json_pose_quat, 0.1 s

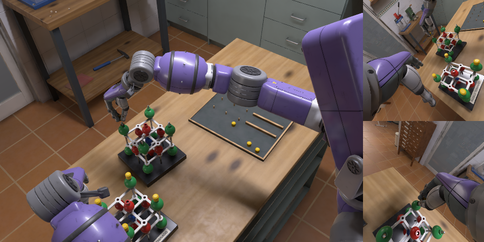R 733 -189 221, -5 11 -99, 100 -4 -5, 4, tips 15 38 124, 24 52 125, 6 62 125, -10 43 56. L 645 131 277, 0 0 -100, -62 79 0, 96, tips 15 12 123, 21 -106 124, 4 -106 125, -13 -107 122. Base. Camera 246 419 978, 28 -63 -73, -93 -35 -6
{"right": {"position": [0.733, -0.189, 0.221], "rotation": [0.055, -0.721, -0.690, -0.020], "gripper": 0.004, "thumb": [0.015, 0.038, 0.124], "index": [0.024, 0.052, 0.125], "middle": [0.006, 0.062, 0.125], "ring": [-0.010, 0.043, 0.056]}, "left": {"position": [0.645, 0.131, 0.277], "rotation": [0.001, -0.326, 0.945, 0.000], "gripper": 0.096, "thumb": [0.015, 0.012, 0.123], "index": [0.021, -0.106, 0.124], "middle": [0.004, -0.106, 0.125], "ring": [-0.013, -0.107, 0.122]}, "base": [0.000, 0.000, 0.000]}

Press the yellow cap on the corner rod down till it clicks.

{"right": {"position": [0.732, -0.186, 0.220], "rotation": [-0.011, -0.720, -0.693, -0.037], "gripper": 0.000, "thumb": [0.014, 0.048, 0.121], "index": [0.023, 0.049, 0.124], "middle": [0.006, 0.054, 0.122]}, "left": {"position": [0.645, 0.132, 0.277]}}
